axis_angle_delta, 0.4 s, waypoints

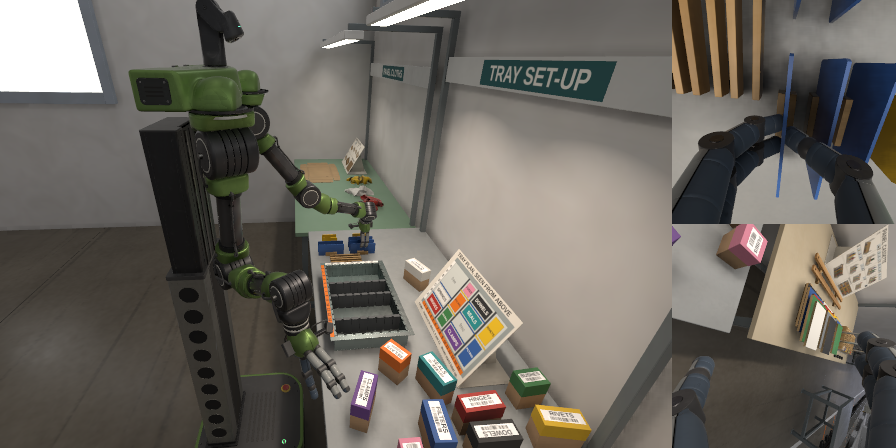R 299 -545 1135, 42 -65 -63, 35 -53 77, 126, tips 0 -75 146, 12 74 147, -12 74 147. L 579 466 911, 0 0 -100, -1 100 0, 0, tips 0 7 145, 12 -7 146, -12 -7 146. Base. Camera 257 -1029 1791, 10 89 -45, 99 -10 2

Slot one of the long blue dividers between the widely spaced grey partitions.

right position: 0.0 0.0 0.0; rotation: 0.99 -0.11 0.01 0.1; thumb: 0.0 0.0 0.0; index: 0.0 0.0 0.0; middle: 0.0 0.0 0.0
left position: -0.1 -0.3 6.0; thumb: 0.0 -2.4 -1.5; index: 0.0 2.0 -1.1; middle: 0.0 2.1 -1.1
base: 0.0 0.0 0.0
